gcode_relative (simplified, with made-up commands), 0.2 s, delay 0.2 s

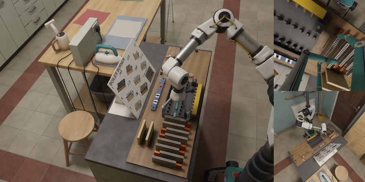R 516 -118 66, 0 0 -100, 12 99 0, 121, tips 0 53 154, 65 36 201, -65 36 201. Base. Camera 486 730 1202, 19 -64 -74, -98 -20 -7

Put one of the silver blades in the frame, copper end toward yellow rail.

G91 G1 X-0.8 Y-1.2 Z33.3 A0.0 B0.0 C0.0 S106.3
